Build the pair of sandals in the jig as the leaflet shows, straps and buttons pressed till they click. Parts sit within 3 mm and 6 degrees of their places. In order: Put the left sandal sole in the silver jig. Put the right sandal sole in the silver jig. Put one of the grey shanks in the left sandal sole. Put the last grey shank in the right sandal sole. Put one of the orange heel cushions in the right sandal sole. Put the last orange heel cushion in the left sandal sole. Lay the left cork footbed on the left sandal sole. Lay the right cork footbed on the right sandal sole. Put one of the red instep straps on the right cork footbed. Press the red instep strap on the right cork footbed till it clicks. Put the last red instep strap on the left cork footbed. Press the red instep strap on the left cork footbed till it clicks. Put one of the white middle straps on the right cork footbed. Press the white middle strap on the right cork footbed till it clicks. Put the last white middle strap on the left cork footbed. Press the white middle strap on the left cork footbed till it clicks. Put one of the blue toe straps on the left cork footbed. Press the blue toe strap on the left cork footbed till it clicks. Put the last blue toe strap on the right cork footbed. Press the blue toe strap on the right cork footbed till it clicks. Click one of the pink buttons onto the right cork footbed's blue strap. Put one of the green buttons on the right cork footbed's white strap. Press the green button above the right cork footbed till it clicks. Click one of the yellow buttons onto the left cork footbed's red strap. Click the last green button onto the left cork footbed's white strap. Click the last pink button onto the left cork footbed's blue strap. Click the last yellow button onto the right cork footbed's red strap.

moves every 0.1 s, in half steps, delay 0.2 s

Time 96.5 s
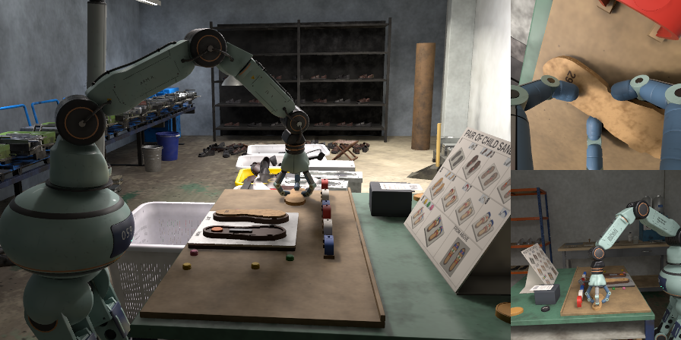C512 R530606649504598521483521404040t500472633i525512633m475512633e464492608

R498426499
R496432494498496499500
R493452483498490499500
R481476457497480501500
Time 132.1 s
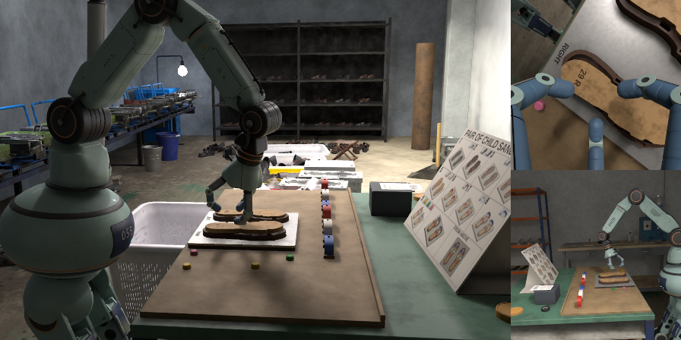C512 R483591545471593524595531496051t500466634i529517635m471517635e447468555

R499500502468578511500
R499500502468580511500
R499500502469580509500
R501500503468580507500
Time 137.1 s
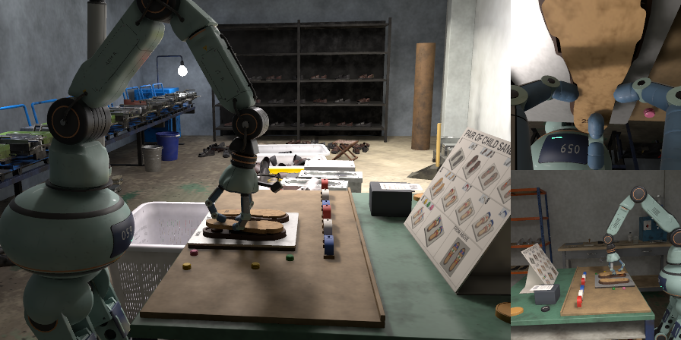C512 R483598546480598501446490416036t500472633i524516633m482511630e447466562

R500506500
R500508500
hold
hold
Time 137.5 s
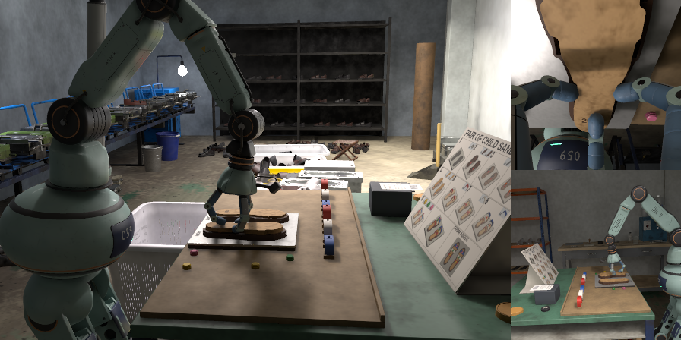C512 R482600546483599500445490417036t500472633i524515633m482511630e447466562

hold
hold
R500500500500502500500
hold
hold
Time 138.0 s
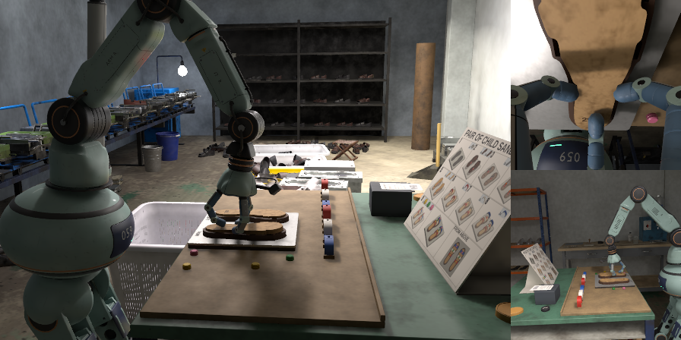C512 R482600546483599500445490417036t500472633i524515633m482511630e447466562

R500500500500504500500
R500500500500506500500
hold
hold
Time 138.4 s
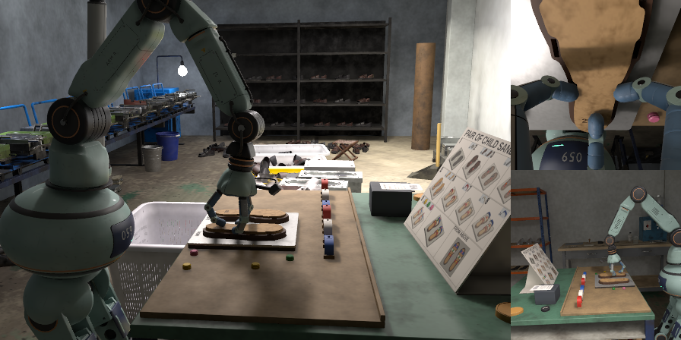C512 R482600546483599500443490419036t500472633i524515633m482511630e447466562

Rt500503499i498496499
R500498500t500500499i499500500
R500496500t500498500i502501500m498501500
R500494500t500495500i504502500m496502500
R500488500t500494501i506503503m492505503
R500484500t500496502i504502502m492505505
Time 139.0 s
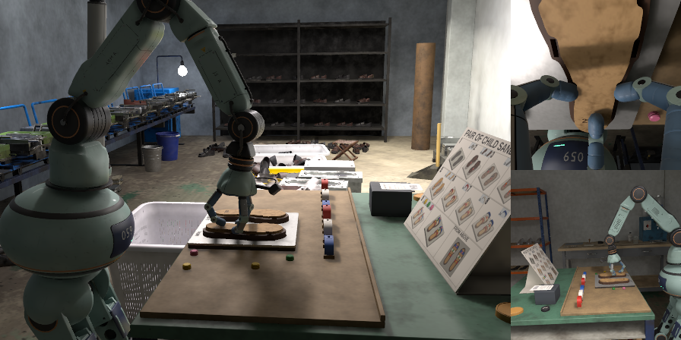C512 R482600546483599500442490419037t500471633i525516634m481511630e447466562

R500490500i502500501m493504504
Rt500500501
Rm498501501
hold
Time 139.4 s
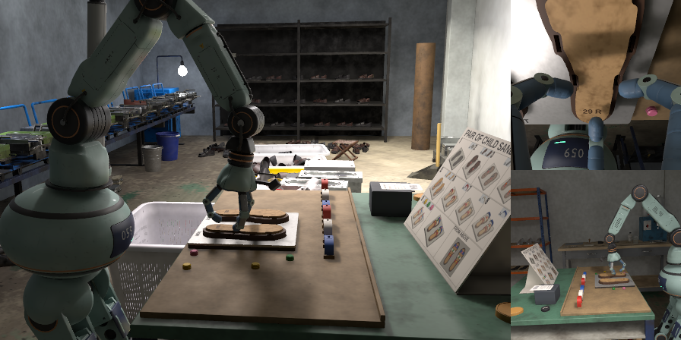C512 R482597546483599500442490419051t500465634i530518636m473516634e445464562

R500496500t500499503i504502506m494503507
R500482500t500490511i510506511m489506512
R500466500m491505510
R500450500502498501500t500493507
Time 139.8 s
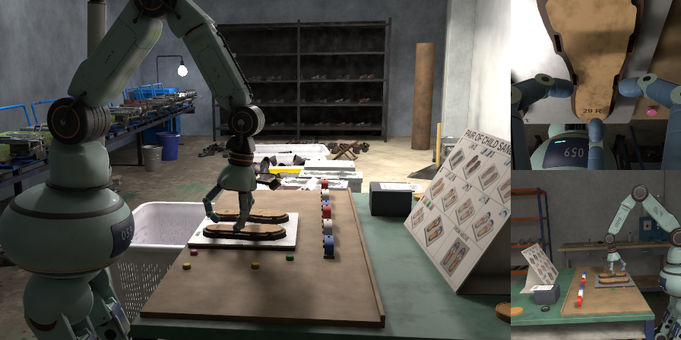C512 R483597546483599500442490419057t500465637i532519639m468519638e445464562

R504444502502494501500
R519462507504476497500
R533484514506456496500
R546496520509438495500t500498500
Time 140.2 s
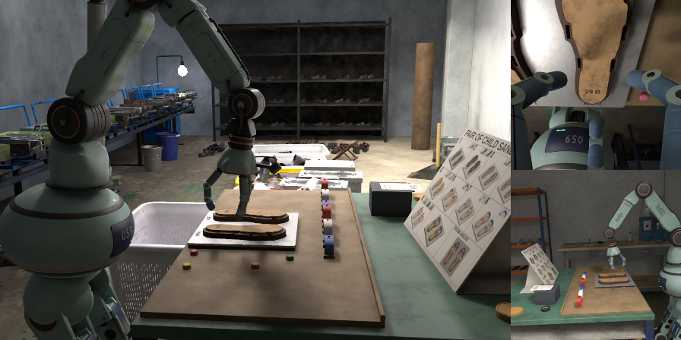C512 R484586547483599501446491416074t500456646i540523646m461523646e439459564

R557500525511422492500
R560500527510416489500
R563500526508414488500
R563500526507414490500
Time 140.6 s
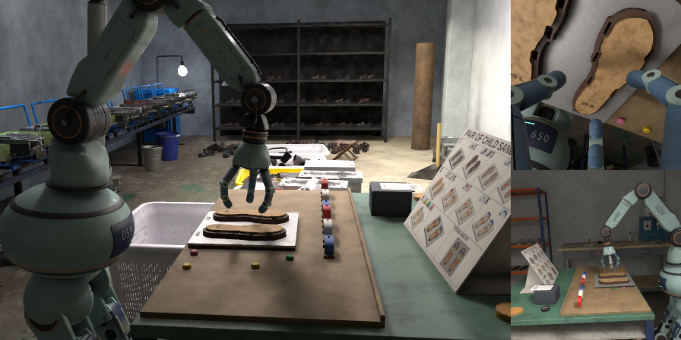C512 R494585551488599500493499400075t500455646i540523646m461523646e441461566

R563500526506414492500
R560500527504414491500
R560500527503414490500
R562500528501414489500
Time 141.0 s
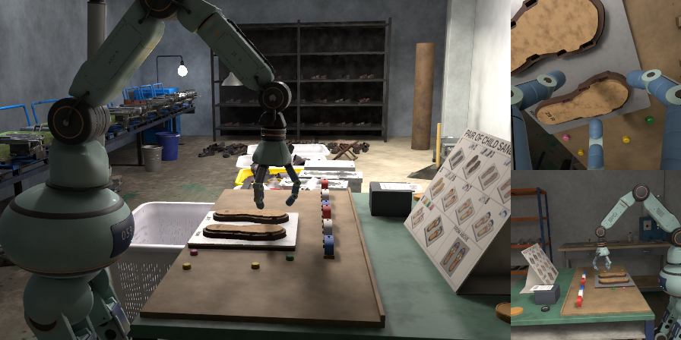C512 R508585557495600500555502417075t500454646i540523646m461523646e446464568

R563500526498414490500
R561500525498414490500
R563500526496414489500
R560500527494414490500
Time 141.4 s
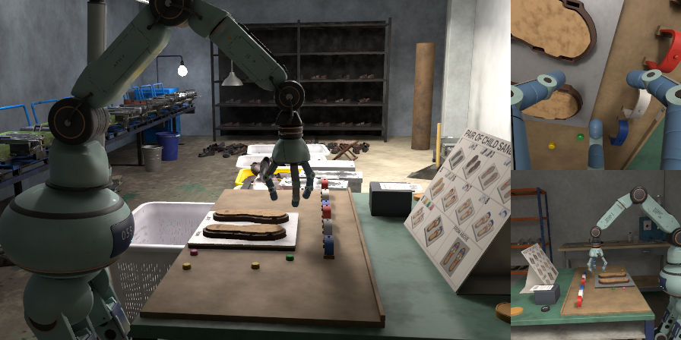C512 R522585563503600499595497468075t500454646i540523646m461523646e451468571

R560500527493414492500
R563500526491414491500
R562500528489416490500
R555502525489424490500
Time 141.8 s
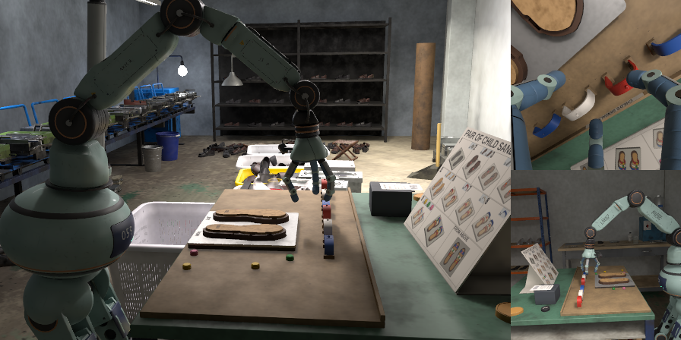C512 R536585568510600498594491532075t500454646i540523646m461523646e457473573

R548504521490434493500
R531512513494456495500
R517518506497478496500
R505514503499490497500
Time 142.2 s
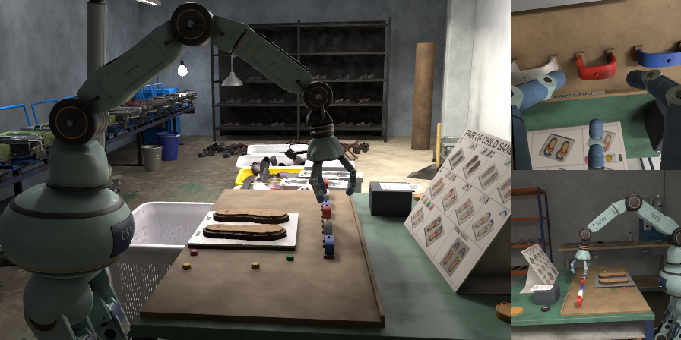C512 R548586573516599498564491576075t500454646i540523646m461523646e462479576

R502504501
hold
hold
R499510497
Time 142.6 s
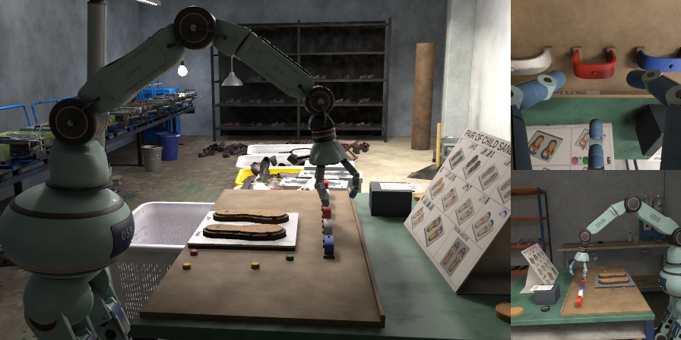C512 R549588574517598498558491581075t500454646i540523646m461523646e463481576

R500522496
R502536496
R501546498
R500540500
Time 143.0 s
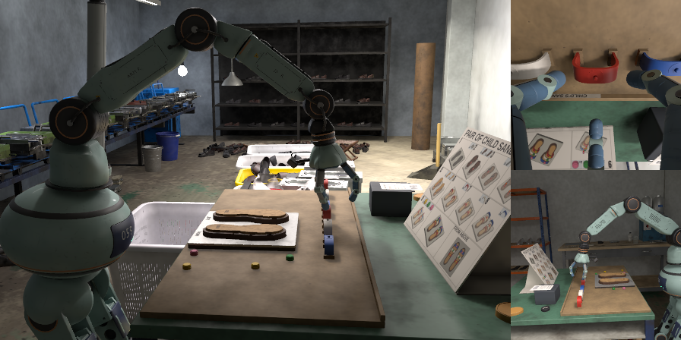C512 R549591573517598498559491581075t500454646i540523646m461523646e464482576

R500528500
R500514500
hold
hold
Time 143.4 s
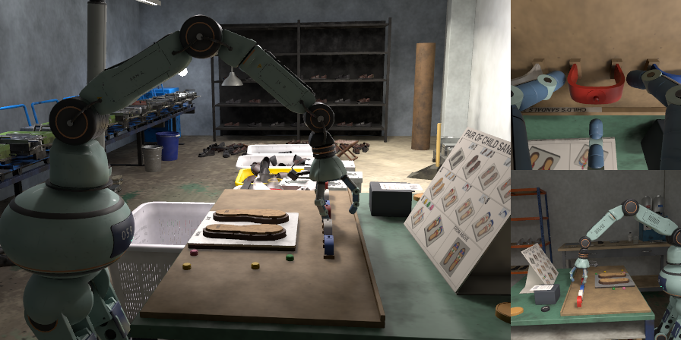C512 R549599573517599498559491581075t500454646i540523646m461523646e467487576

Rt500505497i495497496m507496493
R499500502t500510492i490494489m511494487
Rt500512488i489494488m508495491
Rt500507493i497498496m503498494
Rt500503501i499498502m500500502
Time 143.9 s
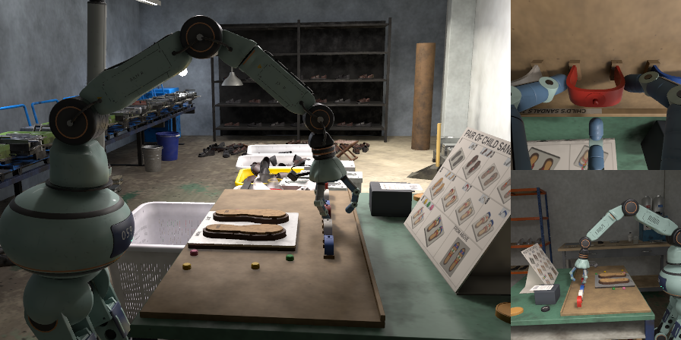C512 R549599573517598498559491581059t500461641i533520640m470518637e467487576

Rt500503503i495494502m503498501
Ri493493500
Rt500504499i492493497m504498498
Rt500506498i494494497
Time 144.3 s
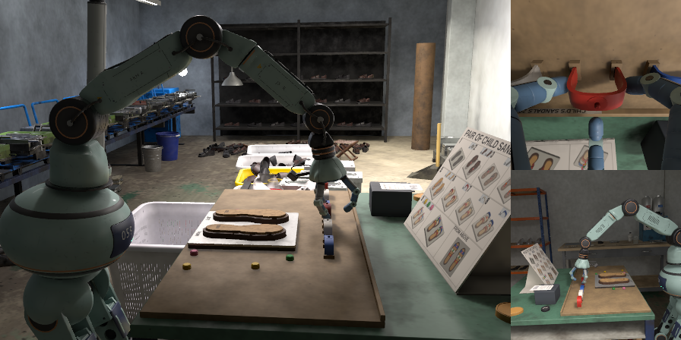C512 R549599573517598498559491581057t500462641i533520640m472516637e467487576

hold
hold
R500498500
R497496501
R497492501
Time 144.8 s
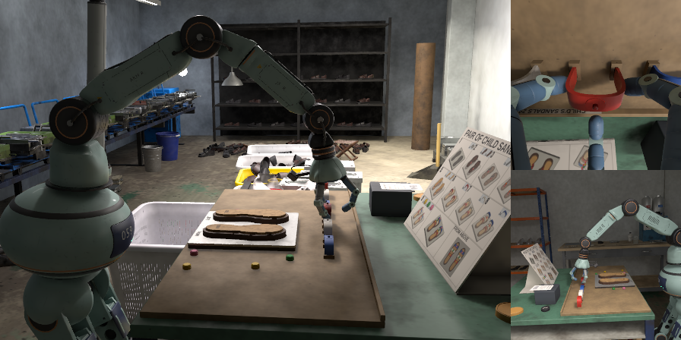C512 R549599573517598498559491581054t500461641i531520639m475515635e467487576

R500486500
R500476500i496493498
R500464500
R498448499
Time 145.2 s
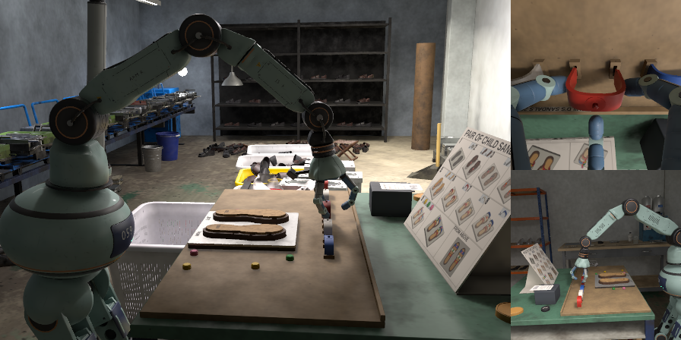C512 R549598573517598498559491581054t500461641i531520639m475515635e466486576

R496436498
R482450491
R466472483
R442490469
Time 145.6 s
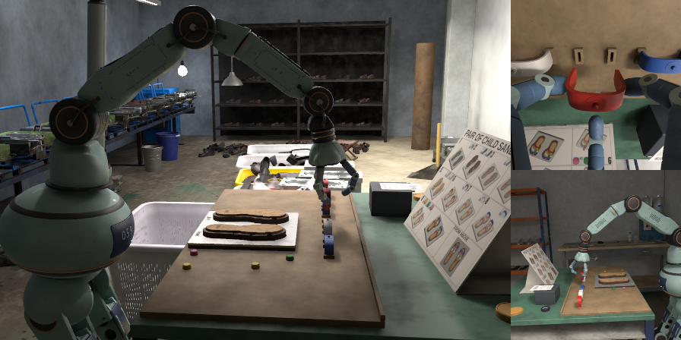C512 R548587573518598498559491581054t500461640i531520639m475515635e462480576

R417498460
R399500451498498499500
R392498447i497493498
R392500447
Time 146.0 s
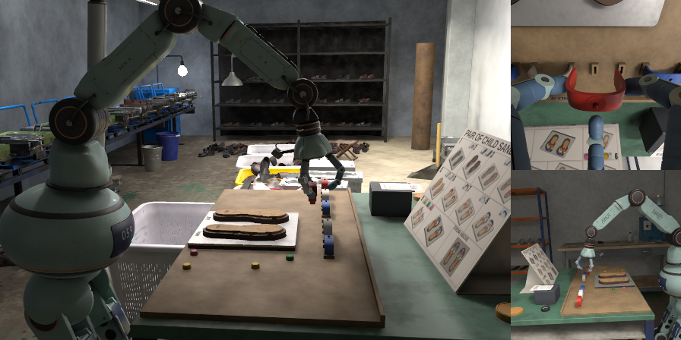C512 R536583567518598498559491581054t500461640i531520639m475515635e454471573

R393500446500498500500
R395500446
R396500449
R412504457499500502500
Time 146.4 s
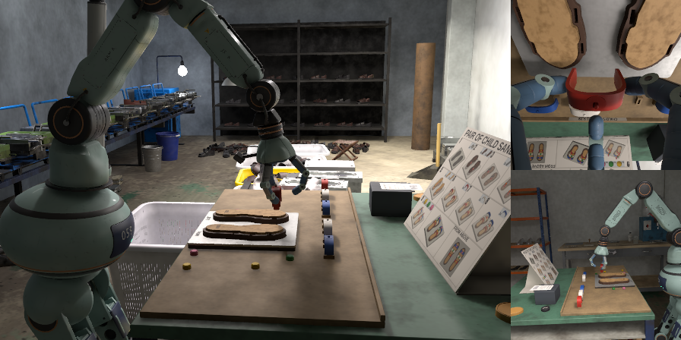C512 R512583556519598498557490581054t500461640i532520639m475515635e440459569

R435508468
R462524482
R485538490
R495540497
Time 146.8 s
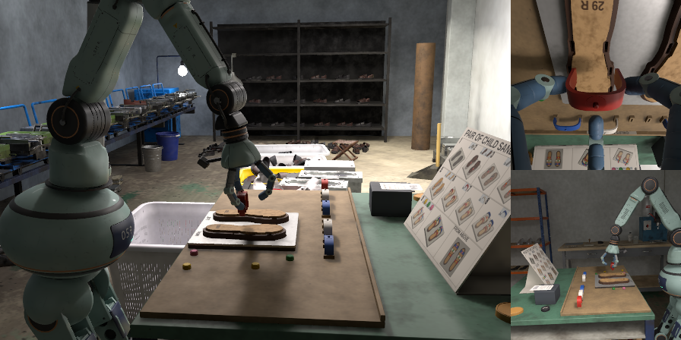C512 R493584547520598498557490582054t500461640i533520639m475515635e430454566

R498532499
R500516500498500499500
hold
hold
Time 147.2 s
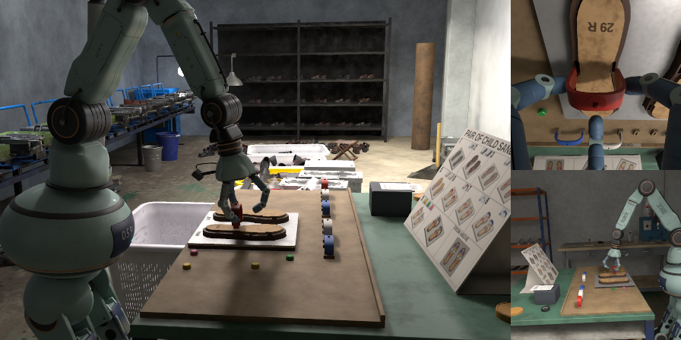C512 R491591546519598498557491582054t500461640i533520639m475515635e435456564

R503504499503500508500
R504506497505502513500
R502506496
hold
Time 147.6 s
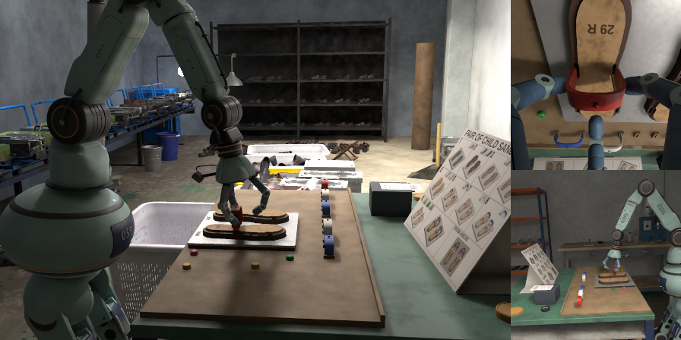C512 R491592546517598498557491582054t500461640i533520639m475515635e436457563

R499502502499500502500
R499504502
R500506500
R501508498
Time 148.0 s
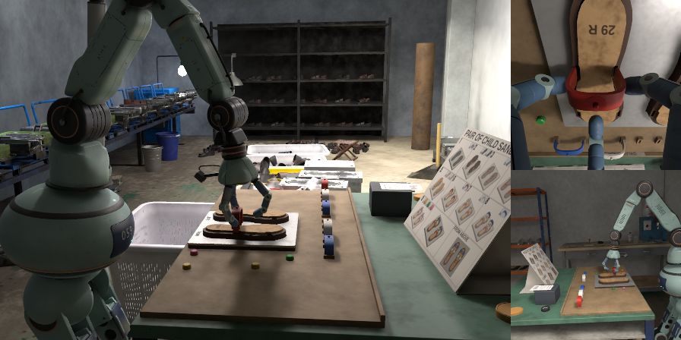C512 R491593545513599499558493581054t500461640i533520639m475515635e438458563

R500508500
R500506500
hold
hold
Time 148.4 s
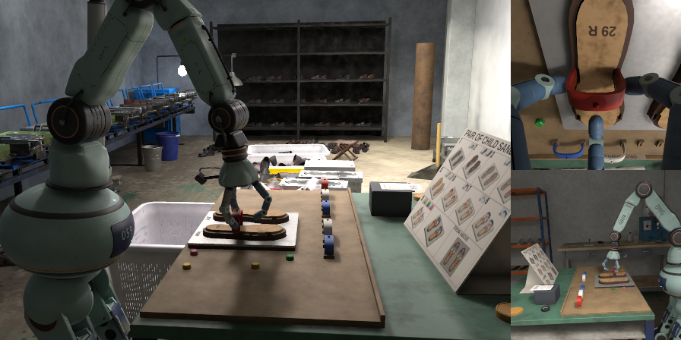C512 R491595545513599499558493581054t500461640i533520639m475515635e439459563

hold
Rt500503499i498496499
Rt500501500i499500500
Rt500497503i502501503m498501500
Rt500495505i504502506m496502500
Rt500491507i509504508m488507509
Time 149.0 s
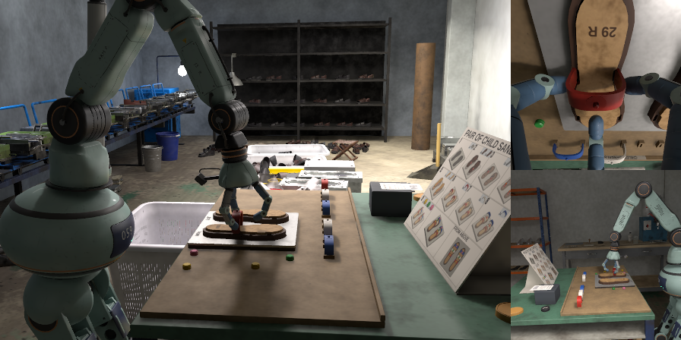C512 R491595545513599499558493581055t500461640i533520639m475515635e439459562

Rt500494504i507503505m488507511
Rt500498501i502500502m489506510
Rt500502499
Rm499501502
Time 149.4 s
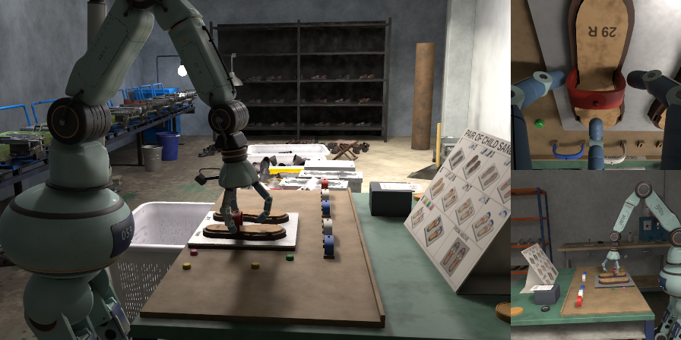C512 R491595545513599499558493581075t500453647i541524647m465521642e439459562

hold
hold
Ri499500500
R500490500
R497474501
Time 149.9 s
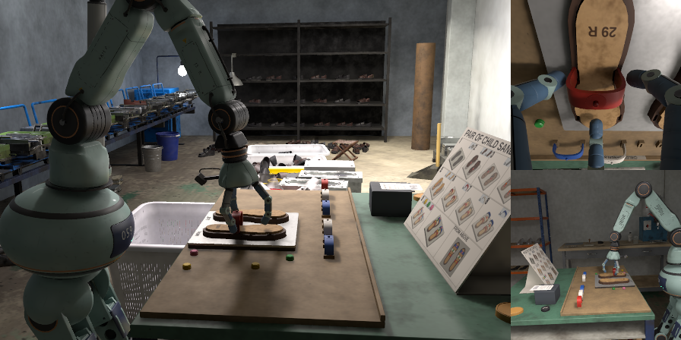C512 R491595545513599499558493581076t500455646i540523647m460523647e439459562

R486458502501500503500
R467446504501500507500
R447454503500500513500
R433478505501500516500
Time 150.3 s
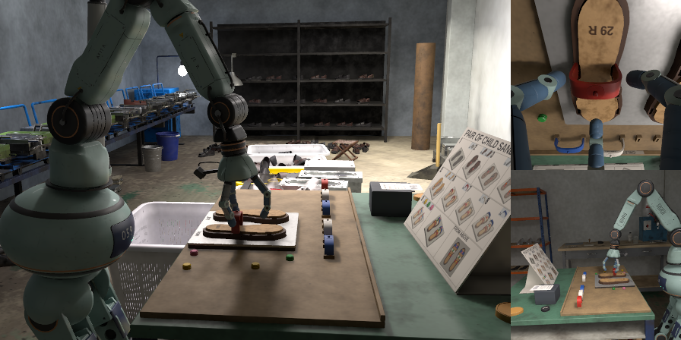C512 R490590546512599499558494581075t500455646i540523647m460523647e435457564

R442496505501500516500
R465504503
R486512502500500504500
R496518500
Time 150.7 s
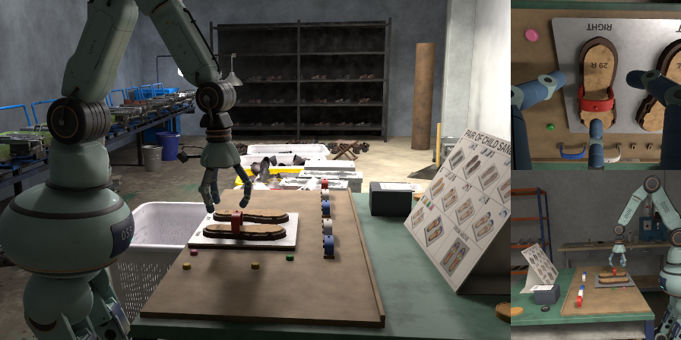C512 R477584547502600500559499581075t500455646i540523647m460523647e426452566

R500522500
R498524499501500503500m500499500
R497526501
Rm500499502
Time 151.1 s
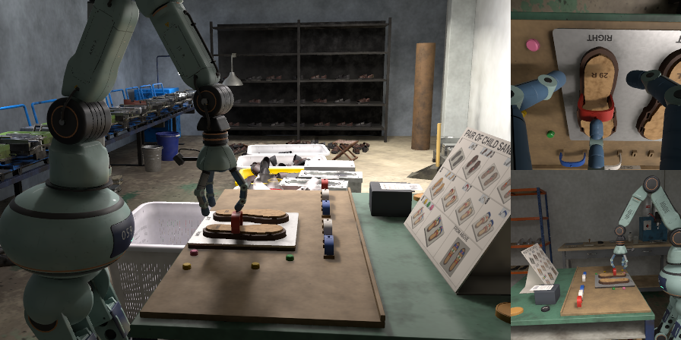C512 R476586547502600500559499581075t500455646i540523647m461523645e428452566

hold
Rm500499504
Rm500499505
R496510500
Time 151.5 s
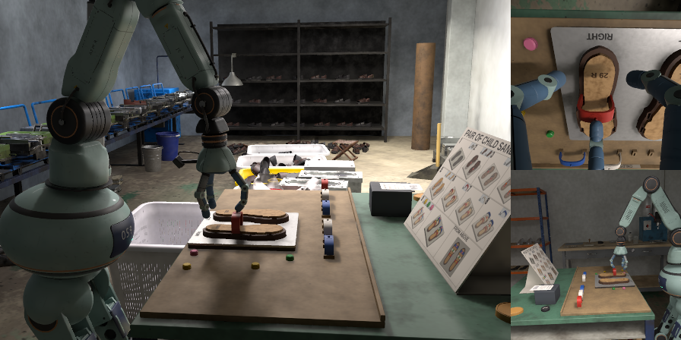C512 R476587547504600499558498581075t500455646i540523647m461523643e428452565

R496494500m500498505
R501480503m500498504
R509468509
R521468526501500503500m501500499
